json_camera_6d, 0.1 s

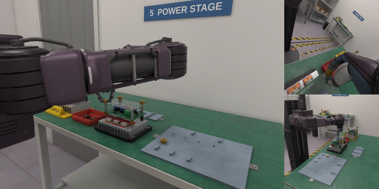R -146 20 737, -2 97 23, -98 -6 18, 20, tips 12 22 105, 20 55 105, 6 55 105, -9 34 56, -18 33 49. Base. Camera 324, 2 -97 -24
{"arm": {"position": [-0.146, 0.020, 0.737], "rotation": [-0.193, 0.226, -0.955, -0.981, -0.065, 0.183], "gripper": 0.020, "thumb": [0.012, 0.022, 0.105], "index": [0.020, 0.055, 0.105], "middle": [0.006, 0.055, 0.105], "ring": [-0.009, 0.034, 0.056], "little": [-0.018, 0.033, 0.049]}, "base": [0.000, 0.000, 0.000]}

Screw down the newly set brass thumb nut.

{"arm": {"position": [-0.147, 0.021, 0.737], "rotation": [0.172, 0.234, -0.957, -0.985, 0.021, -0.171], "gripper": 0.016, "thumb": [0.012, 0.025, 0.104], "index": [0.020, 0.054, 0.105], "middle": [0.006, 0.054, 0.105], "ring": [-0.009, 0.034, 0.056], "little": [-0.018, 0.033, 0.049]}, "base": [0.000, 0.000, 0.000]}
